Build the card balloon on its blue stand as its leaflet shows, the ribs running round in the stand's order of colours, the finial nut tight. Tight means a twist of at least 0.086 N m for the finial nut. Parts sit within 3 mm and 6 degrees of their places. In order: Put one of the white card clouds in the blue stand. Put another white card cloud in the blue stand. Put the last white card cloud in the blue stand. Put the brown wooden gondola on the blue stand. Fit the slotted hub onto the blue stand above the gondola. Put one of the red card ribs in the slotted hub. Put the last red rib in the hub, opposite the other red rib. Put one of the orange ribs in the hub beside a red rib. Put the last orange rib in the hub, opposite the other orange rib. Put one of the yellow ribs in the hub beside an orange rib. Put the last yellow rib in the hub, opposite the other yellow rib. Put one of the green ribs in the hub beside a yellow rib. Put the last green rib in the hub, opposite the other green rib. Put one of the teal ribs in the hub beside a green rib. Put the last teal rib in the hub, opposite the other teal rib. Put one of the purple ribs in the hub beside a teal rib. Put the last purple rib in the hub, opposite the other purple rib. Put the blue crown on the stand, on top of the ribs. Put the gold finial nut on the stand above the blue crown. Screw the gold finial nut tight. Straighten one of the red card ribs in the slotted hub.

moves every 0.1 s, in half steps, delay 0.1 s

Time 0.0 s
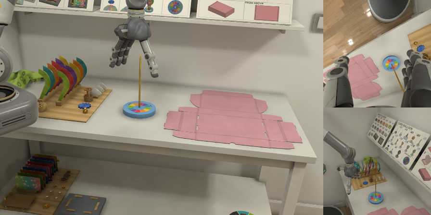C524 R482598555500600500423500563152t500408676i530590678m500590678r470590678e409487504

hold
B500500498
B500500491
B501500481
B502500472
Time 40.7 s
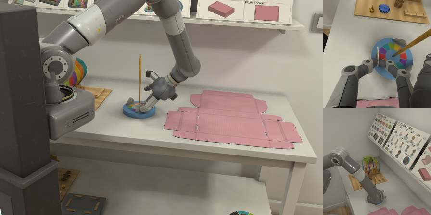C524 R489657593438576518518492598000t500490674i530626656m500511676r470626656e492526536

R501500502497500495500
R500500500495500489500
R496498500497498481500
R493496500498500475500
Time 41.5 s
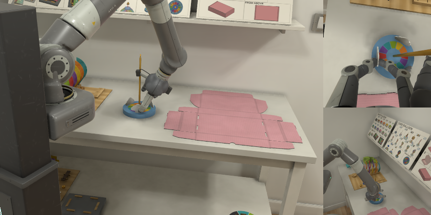C524 R487657593456589515516492598000t500490674i530626656m500511676r470626656e481516539

hold
hold
R498504501
R498508501501500497500
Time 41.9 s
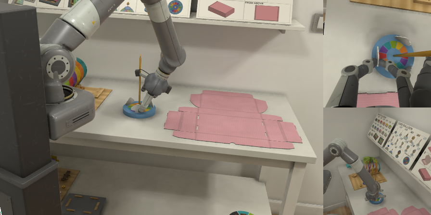C524 R488657593457589514515492598000t500491674i530626656m500511676r470626656e480515539

R498508501
R499506498501500502500
hold
hold
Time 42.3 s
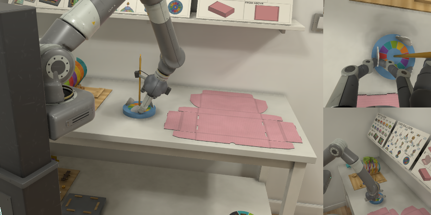C524 R487658593457589515516491598000t500491674i530626656m500511676r470626656e481516539

R500502500
hold
Rt500508496m500489495
Rt500503499m500496499
R501502502t500499500m500501500
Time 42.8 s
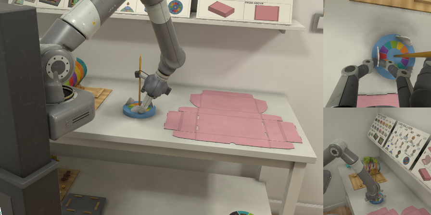C524 R487658593457589515516491598000t500491674i530626656m500512676r470626656e481516539

Rt500498500m500501500
hold
hold
R499502503
hold
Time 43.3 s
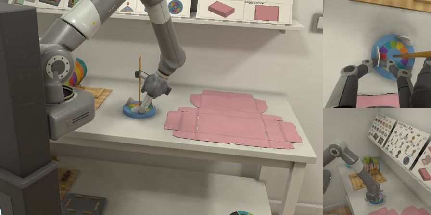C524 R487658593457589515516491598001t500489674i530626656m500514676r470626656e481516539

hold
hold
R506490501t500487501m500509501
R512476500t500476501i500499501m500519501r500499501
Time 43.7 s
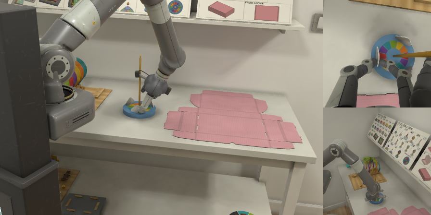C524 R487658594457589515516491598002t500488674i530626656m500514676r470626656e481516539

R519462500t500469501m500527501
R521458503499496503500t500476501
R524464523500490507500t500486500
R522476543497484511500t500494500m500504500
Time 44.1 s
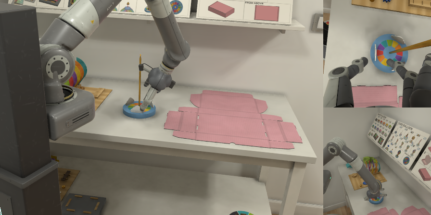C524 R491650595456589514513491599056t500460676i530625656m500539678r470625657e479513537

R519484564497476514500
R515488576496470517500
R505492582495468515500
R491496584496468512500
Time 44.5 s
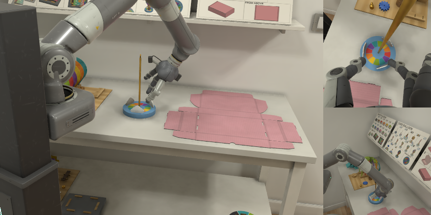C524 R495646609445584502495494600061t500456676i530625657m500541678r470625657e484524545

R477498583495468510500
R460500575495470508500
R437500566494472506500
R410498545497474507500
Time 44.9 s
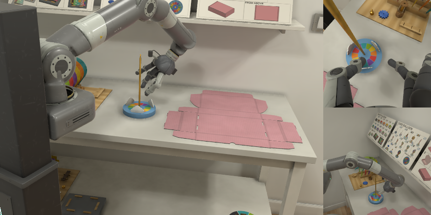C524 R489645625441579485472497596061t500456676i530625657m500541678r470625657e484544559

R389498527498476508500
R380494509498478508500e449482528
R376494498498480508500
R374494492498482508500
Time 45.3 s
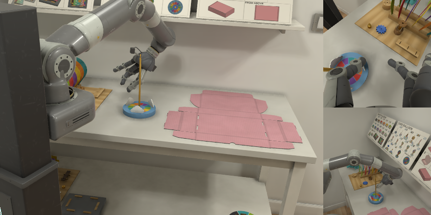C524 R464644630441575472455497589061t500456676i530625657m500541678r470625657e474546568

R378494490500482507500
R386498496500484507500
R396500504497486507500
R415502511496488505500
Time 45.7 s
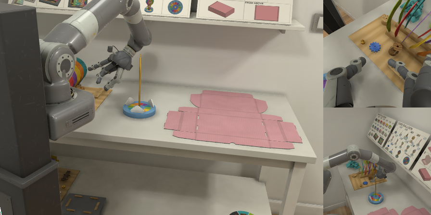C524 R438644628441572464444495583061t500456676i530625657m500541678r470625657e464541571

R437506516497490502500
R456508516497492502500
R466508514497494502500
R478512509
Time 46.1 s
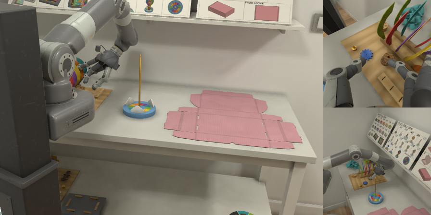C524 R425645631443570457438497578061t500456676i530625657m500541678r470625657e457545576

R488514507501498502500
R495510503
hold
hold
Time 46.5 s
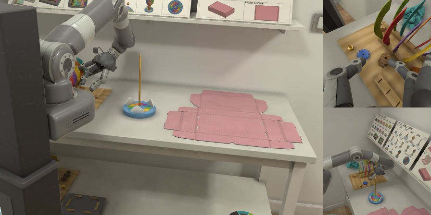C524 R422647633443569456436496577061t500456676i530625657m500541678r470625657e455549578

hold
hold
R511500491502508499500
R520500480502516499500
R523492469504526502500
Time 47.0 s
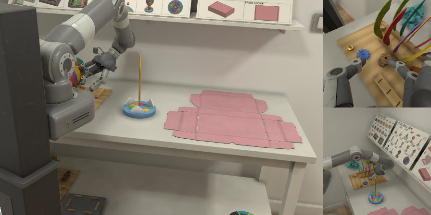C524 R423647632442570458438496579061t500456676i530625657m500541678r470625657e456547577

R519484467505534504500
R511478472504540502500
R498480485502544503500
R483486506499544503500
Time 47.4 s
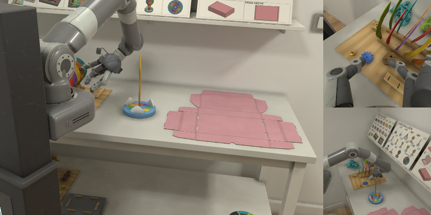C524 R426645626432569475459493591062t500456676i530625657m500541678r470625657e464534568

R471494525498540501500
R463500531497532499500
R460506527496526498500e473486505
R465512520496518498500
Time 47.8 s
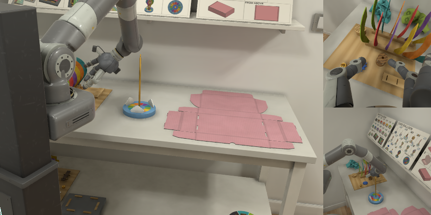C524 R420643630427569495488494599062t500456676i530625657m500541678r470625657e463527563

R472514515497510499500
R484516508
R495514503
R498508501
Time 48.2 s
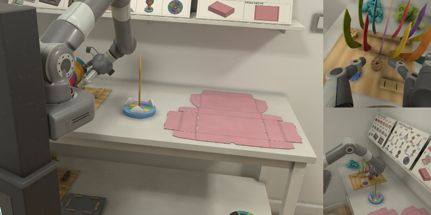C524 R414646634428569500497497600062t500456676i530625657m500541678r470625657e460527565

hold
hold
R499500498
hold
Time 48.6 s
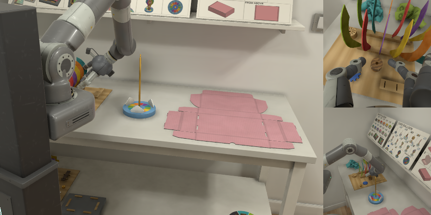C524 R414647634428569500497497600062t500456676i530625657m500541678r470625657e460528566

R500500500
R500504500
R500520500
R500536500
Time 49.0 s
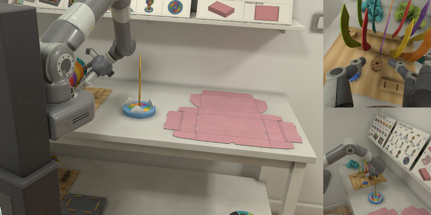C524 R414648634428569500497496600062t500456676i530625657m500541678r470625657e460528566

R500544500
R500542500502502499500
R500536500
R500528500
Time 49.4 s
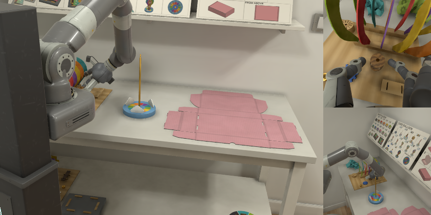C524 R414656634428569501498496600062t500456676i530625657m500541678r470625657e461534569

R501520502
R500514500
R499506498
hold
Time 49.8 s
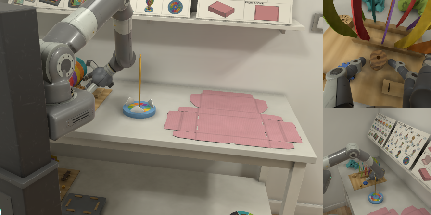C524 R414661634428569501498496600062t500456676i530625657m500541678r470625657e462537570

hold
Rt500504500m500496500
Rt500512500m500489500
Rm500488500
Rt500503500m500498500
